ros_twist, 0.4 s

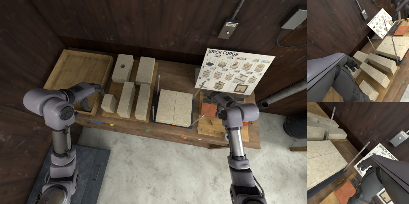R 478 -346 213, 0 0 -100, 98 18 0, 96, tips 15 -12 123, 26 105 124, 5 106 125, -16 106 122, -40 102 103. L 449 269 361, 0 0 -100, -87 50 0, 76, tips 15 -1 124, 25 -92 126, 5 -92 125, -15 -93 122, -38 -92 108. Base. Head 0 68. Camera 216 0 934, 37 0 -93, 0 -100 0

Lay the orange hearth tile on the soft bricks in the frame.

right_twist: {linear: {x: 0.024, y: -0.074, z: -0.083}, angular: {x: 0.00, y: 0.00, z: -0.33}}
right_gripper: {position: 0.096}
right_thumb: {thumb_x: 0.000, thumb_y: 0.000, thumb_z: 0.000}
right_index: {index_x: 0.000, index_y: 0.000, index_z: 0.000}
right_middle: {middle_x: 0.000, middle_y: 0.000, middle_z: 0.000}
right_ring: {ring_x: 0.000, ring_y: 0.000, ring_z: 0.000}
right_little: {little_x: 0.000, little_y: 0.000, little_z: 0.000}
left_twist: {linear: {x: 0.000, y: 0.000, z: 0.000}, angular: {x: 0.00, y: 0.00, z: 0.00}}
left_gripper: {position: 0.077}
left_thumb: {thumb_x: 0.000, thumb_y: 0.000, thumb_z: 0.000}
left_index: {index_x: 0.000, index_y: 0.000, index_z: 0.000}
left_middle: {middle_x: 0.000, middle_y: 0.000, middle_z: 0.000}
left_ring: {ring_x: 0.000, ring_y: 0.000, ring_z: 0.000}
left_little: {little_x: 0.000, little_y: 0.000, little_z: 0.000}
cmd_vel: {linear: {x: 0.000, y: 0.000}, angular: {z: 0.000}}
head: {pan: 0.00, tilt: 0.00}
